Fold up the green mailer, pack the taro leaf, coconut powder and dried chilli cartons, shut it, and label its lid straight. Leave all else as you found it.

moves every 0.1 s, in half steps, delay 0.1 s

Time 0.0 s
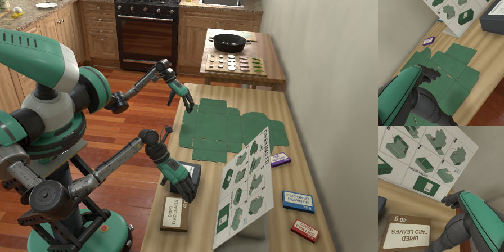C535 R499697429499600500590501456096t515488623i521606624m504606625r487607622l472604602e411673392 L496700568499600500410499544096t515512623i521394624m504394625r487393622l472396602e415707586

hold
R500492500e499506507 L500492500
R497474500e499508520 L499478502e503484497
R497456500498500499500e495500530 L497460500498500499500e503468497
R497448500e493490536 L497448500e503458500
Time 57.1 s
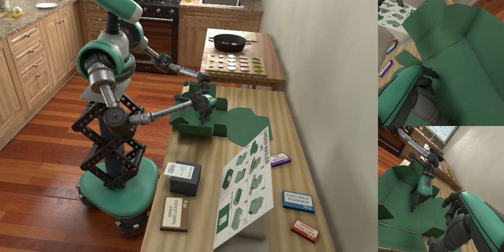C535 R527694551512594532533466588069t516497623i518601625m504563616r489549606l479538585e438673494 L527735601501600499491501600073t515515622i515396624m506457574r490460566l479461559e469690684

Rt500492500m500538509r499550518l493561520 Li501513503
Rt499496499m500519500r501527501l495544498 Lt497490502
Rr500513498l501516494
Rr500508498l500507496 Lt497491502
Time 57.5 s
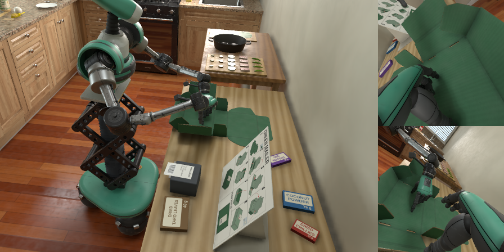C535 R527694551512594532533466588096t515488623i521606624m504605625r488601623l472601604e438673494 L527735601501600499491501600073t515514622i515396624m506457574r490460566l479461559e469690684

hold
Rl500502499
Rl500499501
Rl500499501 Lt497491502
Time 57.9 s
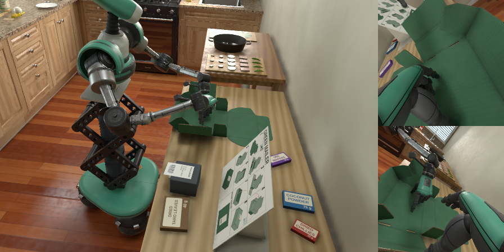C535 R527694551512594532533466588096t515488623i521606624m504606625r487606622l472604602e438673494 L527735601501600499491501600073t515514622i515396624m506457574r490460566l479461559e469690684

Rl500501500
hold
Lt497492502
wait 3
Lt497492501
hold
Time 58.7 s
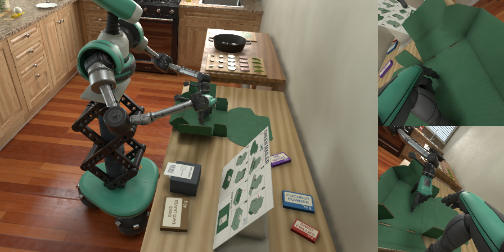C535 R527694551512594532533466588096t515488623i521606624m504606625r487607622l472603603e438673494 L527735601501600498491502600073t515515622i515396624m506457574r490460566l479461559e469690684

hold
Lt496493501
hold
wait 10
R513508503497498500500t500511502i500492501m500495500r500495500l500496502
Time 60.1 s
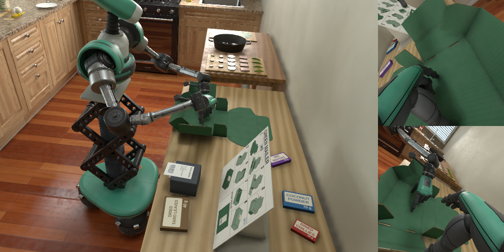C535 R527694551512594532533466588096t515488623i521606624m504606625r487607622l472603603e438673494 L527735601501600499491501600073t515515622i515396624m506457574r490460566l479461559e469690684

R525516508494496500500
R528520510492496501500t500510501i500493500m500495500r500495500l500496502 Lt497493501i501513503
R528520510492496501500t500506500i500495500m500495500r500495500l500495502
R528518510493496499500t500505500i500494500m500495500r500495500l500495502
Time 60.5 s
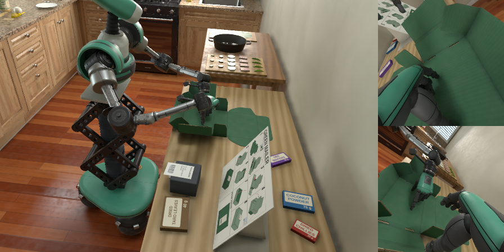C535 R531697553511595528530470590086t515499624i521597625m504601625r487601622l473596606e443674498 L527735601501600499491501600073t515515621i515396624m506457574r490460566l479461559e469690684

R526518509493496499500t500506500i500493500m500495500r500495500l500495502 Lt497492502
R528518508492496501500t500507500i500494500m500495500r500495500l499494501
R529520509492496501500t500506500i500494500m500495500r500495500l499496500
R528518510493496499500t500506500i500494500m500495500r500495500l499497500 Lt497492502
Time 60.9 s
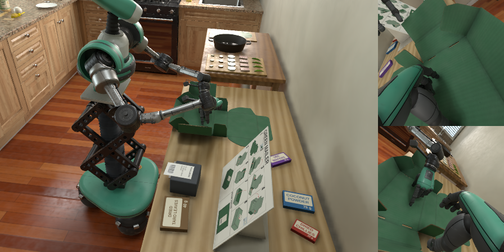C535 R536700554510597523527475593072t515506624i521589625m504595625r488595622l473586610e449674502 L527735601501600499491501600074t515515621i515396624m506457574r490460566l479461559e469690684

R526520509491496498500t500505500i500494500m500495500r500495500l499501499
R526518509491496498500t500505500i500494500m500495500r500495500l499503498
R526520509492496501500t500504500i500495500m500495500r500495500l499504498
R528520510492496501500t500504500i500495500m500495500r500495500l499508498
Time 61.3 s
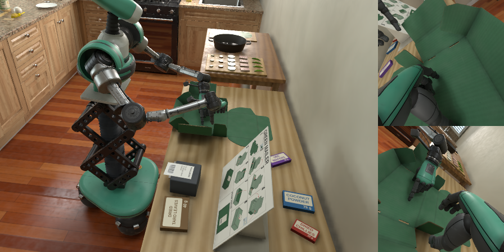C535 R540704556511598517524481595059t515512624i521582625m504589625r488588622l473582611e454673506 L527735601501600499491501600073t515515622i515396624m506457574r490460566l479461559e469690684

R526520509493496499500t500504500i500495500m500495500r500495500
R523522509494496500500t500504500i500495500m500495500r500495500 Lt497493501
R522526508494498500500t500504500i500495500m500495500r500495500l500503499
R519528508494498500500t500503500i500496500m500495500r500495500
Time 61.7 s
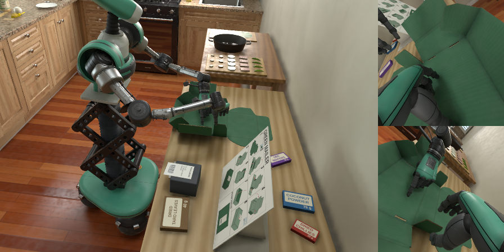C535 R545708558510599512521486597048t515516624i521576625m504583625r488582622l472590609e459673511 L527735601501600499491501600073t515515622i515396624m506457574r490460566l479461559e469690684

R516530506496498499500t500503500i500496500m500495500r500495500
R512530505497498500500t500503500i500496500m500495500r500495500
R509530502t500503500i500496500m500495500r500495500 Lt497493501
R507532504t500503500i500496500m500495500r500495500
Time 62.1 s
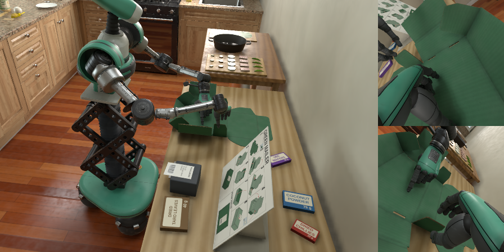C535 R547714560510599510520489597039t515519624i521571625m504576625r488576622l472590609e461674514 L527735601501600499491501600073t515514622i515396624m506457574r490460566l479461559e469690684

R506532502t500503500i500496500m500495500r500495500
R504522501t500503500i500496500m500495500r500495500
R504512501t500503500i500496500m500495500r500495500
R504508501t500503500i500496500m500495500r500495500
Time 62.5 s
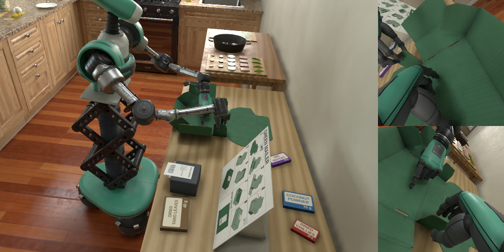C535 R548719560510599510520489597031t515523624i521566625m504570625r488570622l472590609e461675515 L527735601501600499491501600073t515514622i515396624m506457574r490460566l479461559e469690684

Rt500503500i500496500m500495500r500495500
R504506501t500503500i500496500m500495500r500495500
R504508501t500504500i500496500m500495500r500495500
R504508501i500496500m500495500r500495500
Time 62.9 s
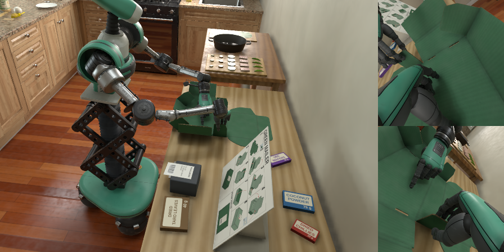C535 R548720560510599510520489597022t515526624i521561625m504564625r488564622l472590609e461676516 L527735601501600499491501600073t515515621i515396624m506457574r490460566l479461559e469690684

R504506501t500504500i500496500m500495500r500495500
R504506501t500504500i500496500m500495500r500495500
R504508501i500495500m500495500r500495500
R504508501t500504500i500495500m500495500r500495500
